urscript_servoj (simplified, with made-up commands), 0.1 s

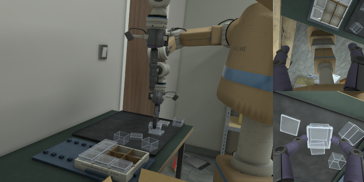R joints 86 49 -108 119 -72 -14 76, 303 -306 81, 0 0 -100, 13 99 0, 48, tips 0 -31 145, 0 34 146. L joints 123 -3 -101 91 -77 32 -86, 345 38 314, 0 0 -100, 0 -100 0, 126, tips 0 75 146, 0 -74 147. Torso joints 560. Base. Camera 364 776 422, 3 -98 -19, -100 -4 8
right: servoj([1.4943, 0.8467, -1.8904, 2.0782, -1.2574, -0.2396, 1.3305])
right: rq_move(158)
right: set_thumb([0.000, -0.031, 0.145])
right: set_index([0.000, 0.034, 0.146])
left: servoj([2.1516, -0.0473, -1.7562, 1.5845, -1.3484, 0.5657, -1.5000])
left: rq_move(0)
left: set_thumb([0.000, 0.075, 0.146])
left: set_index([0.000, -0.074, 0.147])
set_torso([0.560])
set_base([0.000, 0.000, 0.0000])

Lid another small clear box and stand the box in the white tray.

right: servoj([1.6096, 0.8388, -1.9558, 2.1200, -1.2508, -0.1719, 1.3766])
right: rq_move(188)
right: set_thumb([0.000, -0.008, 0.138])
right: set_index([0.000, 0.000, 0.135])
left: servoj([2.1559, -0.0472, -1.7554, 1.5809, -1.3506, 0.5708, -1.5037])
set_torso([0.559])
